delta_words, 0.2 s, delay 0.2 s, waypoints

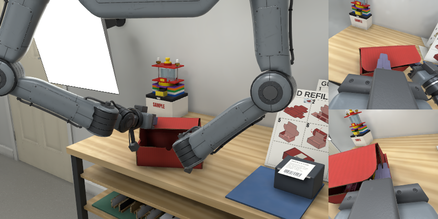R 114 474 1163, 18 24 96, 98 4 -19, 2. L -46 401 1146, 45 34 83, 88 0 -47, 0. Base. Camera 588, -1 30 95, 100 2 0

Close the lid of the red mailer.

R right 0 tipnear 1 close 1 L left 1 up 3 near 2 tipaway 0 open 1 B500500500
